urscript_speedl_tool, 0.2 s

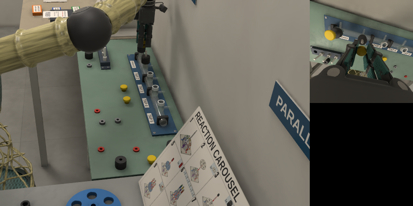R 3 714 1423, -2 100 1, 17 1 -99, 24. Camera 881, 4 58 82, 100 -7 0

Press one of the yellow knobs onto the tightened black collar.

speedl(in_tool([0.051, -0.003, 0.014, 0.00, 0.00, -0.16]), a=5)
rq_move(254)
